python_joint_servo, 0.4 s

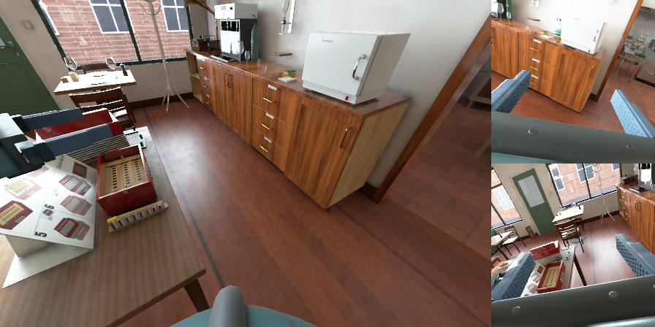R joints 85 52 -14 124 -102 80 38, 398 -194 609, 83 56 -7, 55 -83 -8, 110. L joints 18 35 26 136 -98 72 -6, 420 241 397, 75 -65 -7, -66 -75 1, 110. Torso joints 354. Base. Head -4 38. Camera 115 -7 534, 78 -6 -62, -7 -100 0
right.servo_j([1.478, 0.905, -0.253, 2.172, -1.782, 1.401, 0.662])
right.gripper.move(0.110)
left.servo_j([0.317, 0.613, 0.457, 2.380, -1.712, 1.258, -0.097])
left.gripper.move(0.110)
torso.move(0.354)
base.move(0.000, 0.000, 0.000)
head.move(-0.073, 0.666)

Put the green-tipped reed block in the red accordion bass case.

base.move(-0.015, 0.038, -0.067)
